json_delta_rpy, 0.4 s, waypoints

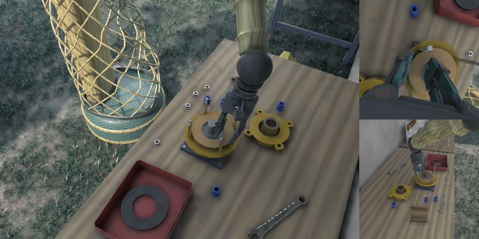R 671 -739 110, -16 -19 -97, -93 35 8, 37. Camera 627 -1288 815, -12 63 -77, 98 18 0

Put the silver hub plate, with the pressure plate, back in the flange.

{"arm": {"position": {"x": 12.5, "y": 10.0, "z": 63.3}, "rotation": {"roll": 0.3, "pitch": 0.2, "yaw": 0.0}, "grip": 0.21}}
